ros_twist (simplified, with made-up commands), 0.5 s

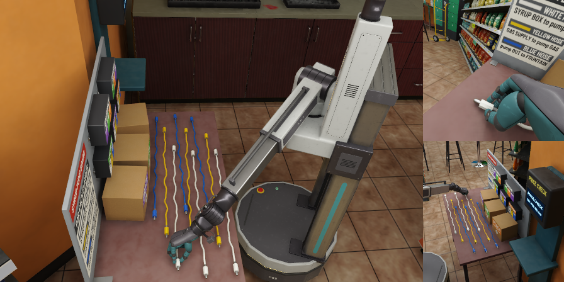R 412 750 766, -1 36 -93, 92 37 14, 11, tips 17 35 121, 24 61 123, 5 59 123, -8 30 72, -16 30 63. Base. Camera 138 1498 2095, 17 -73 -66, -96 -29 6

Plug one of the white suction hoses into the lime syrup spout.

twist: {linear: {x: 0.003, y: -0.028, z: 0.095}, angular: {x: 0.02, y: -0.02, z: -0.09}}
gripper: {position: 0.000}
thumb: {thumb_x: -0.004, thumb_y: -0.013, thumb_z: 0.004}
index: {index_x: 0.001, index_y: 0.005, index_z: 0.002}
middle: {middle_x: 0.002, middle_y: 0.006, middle_z: 0.004}
ring: {ring_x: 0.001, ring_y: -0.002, ring_z: -0.009}
little: {little_x: -0.001, little_y: 0.001, little_z: -0.008}
cmd_vel: {linear: {x: 0.000, y: 0.000}, angular: {z: 0.000}}
